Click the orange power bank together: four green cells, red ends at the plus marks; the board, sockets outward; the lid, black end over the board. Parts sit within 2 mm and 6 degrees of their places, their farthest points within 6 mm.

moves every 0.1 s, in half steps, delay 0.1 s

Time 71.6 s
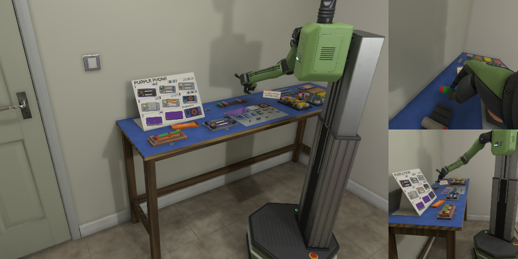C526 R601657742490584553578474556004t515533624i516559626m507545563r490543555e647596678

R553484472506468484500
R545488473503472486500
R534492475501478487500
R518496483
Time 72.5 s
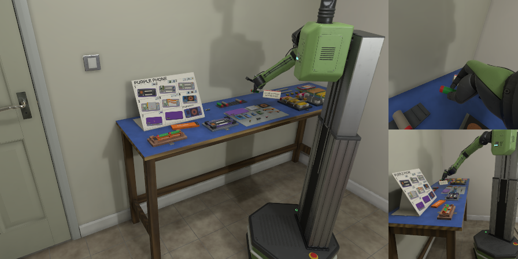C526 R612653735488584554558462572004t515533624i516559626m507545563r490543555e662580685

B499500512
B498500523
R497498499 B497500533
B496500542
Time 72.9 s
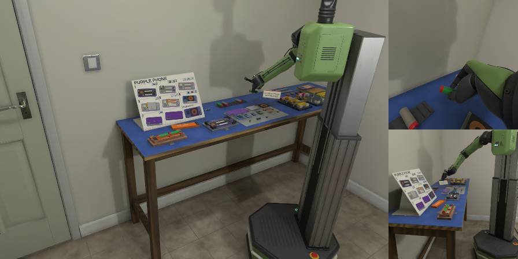C526 R608653734486584553556463574004t515533624i516559626m507545563r490543555e659580685

R496498498 B495500550
B495500557
B495500564
B494500570
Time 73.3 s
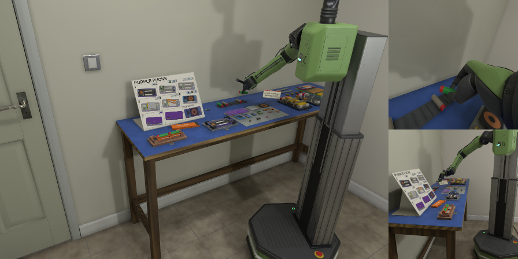C526 R584653725478584550544463582004t515533624i516559626m507545563r490543555e639580684

B493500576
R499500498 B493499580
B493499583
B492499585
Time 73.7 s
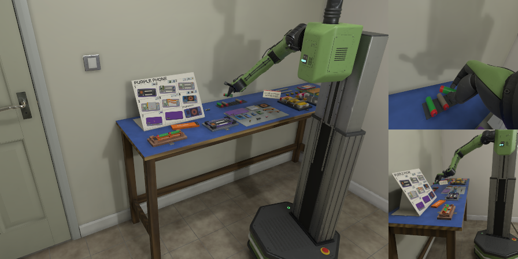C526 R554653706467584544525463589004t515533624i516559626m507545563r490543555e616580678

B492499587
B492499587
R500498500 B493499586
B493499583
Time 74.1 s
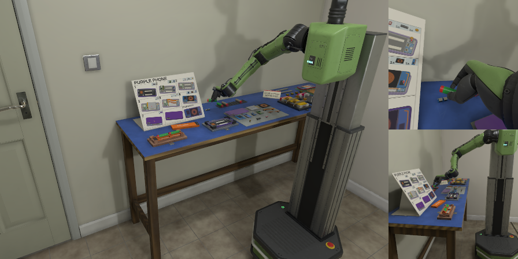C526 R529653682459584536505463593004t515533624i516559626m507545563r490543555e599580670

B493499580
B493499576
B494499570
R502500501 B494500565
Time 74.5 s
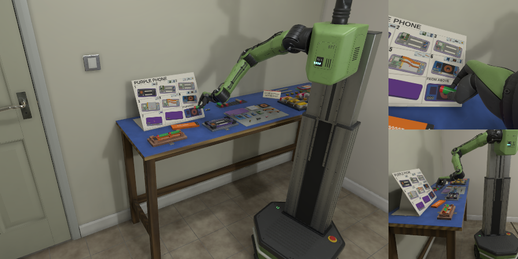C526 R508653651451584526484462591004t515533624i516559626m507545563r490543555e580580655

B495500558
B496500550
R502500501 B497500542
R502500501 B497500533
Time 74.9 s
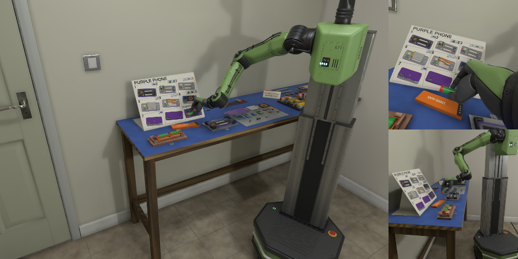C526 R498653625448584517468463587004t515533624i516559626m507545563r490543555e568580642

B498500524
B499500514
R501500503 B499500508
B500500515
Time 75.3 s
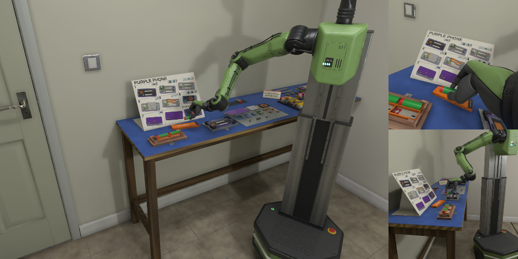C526 R496653614447584513462462585004t515533624i516559626m507545563r490543555e563580635

B500500530
R500498496 B500500543
B500500542
B500500528
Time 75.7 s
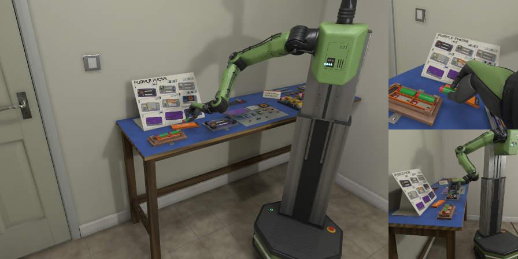C526 R493653599446584508454463581004t515533624i516559626m507545563r490543555e558580625

hold
R501500506
hold
hold
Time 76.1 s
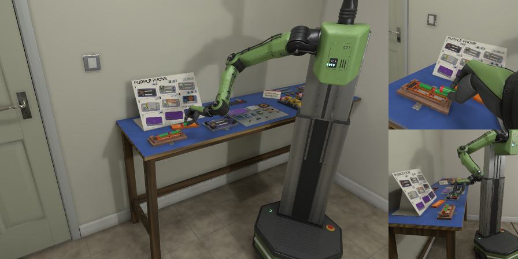C526 R492653593445584506452462579004t515533624i516559626m507545563r490543555e557580623

hold
R501500498
hold
hold
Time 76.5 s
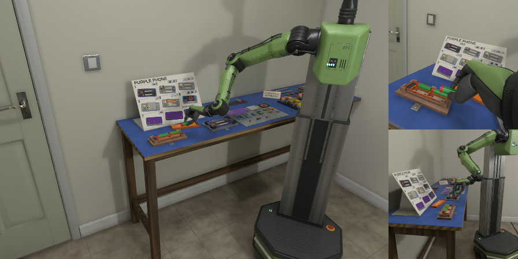C526 R492653593445583506452462579004t515533624i516559626m507545563r490543555e557580623

R480510500496502499500
R460522500494504498500
R444532501491504496500t502511496i502489496
R443538502488504496500
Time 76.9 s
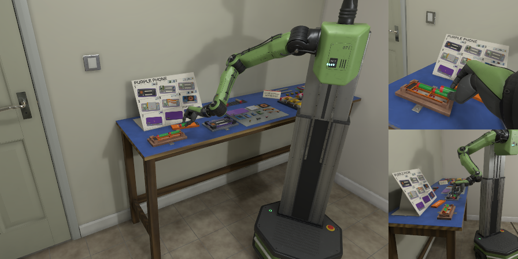C526 R487656594446584505453465581004t515533624i516559626m507545563r490543555e558584620

R453538502488504496500
R469534502488502496500
R483526500492500497500
R493518500494500498500
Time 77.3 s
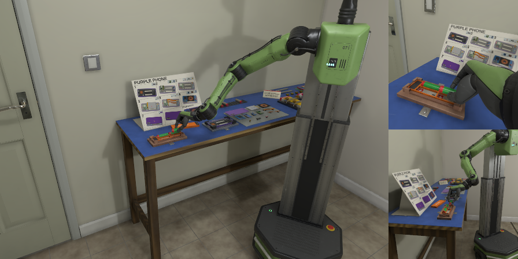C526 R478664594449586499454474585004t515533624i516558625m507545563r490543555e559591616

R497510500
hold
hold
hold
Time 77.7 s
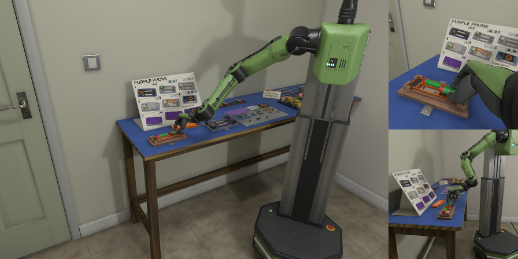C526 R477666594450587497454476585004t515533624i516558625m507545563r490543555e559591615

hold
R502500501501500498500
R502504501502502497500
R500508500
R500508500
R500506500498500499500
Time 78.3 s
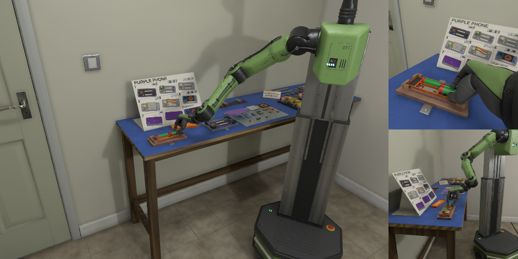C526 R477667594451587499454476585004t515533624i516558625m507545563r490543555e559593614

R500506500t502509498i501492498
Rt500503499i500497499
Rt500499500i500501500
Rt500498500i500502500
